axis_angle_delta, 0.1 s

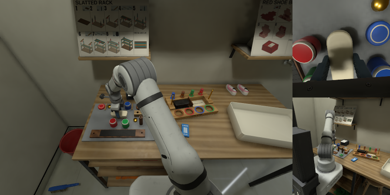R 560 336 51, 0 0 -100, 100 -8 0, 47. Base. Head 0 44. Camera 6 150 733, 72 0 -69, 0 -100 0

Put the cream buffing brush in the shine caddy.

position: 0.0 -0.1 1.4; rotation: -0.01 -0.01 -1.00 0.2; gripper: 3.6
